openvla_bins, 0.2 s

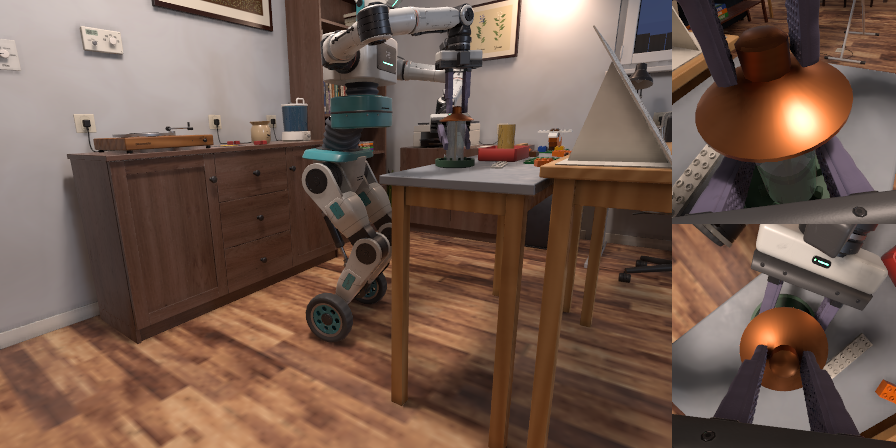R 372 -353 1197, 4 97 24, 99 -6 10, 37. L 374 -246 1204, -7 67 -74, -100 1 10, 55. Base. Camera 872, -3 -97 -24

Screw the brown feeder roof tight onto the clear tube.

128 128 128 125 43 107 73 128 128 128 128 128 128 100 128 128 128
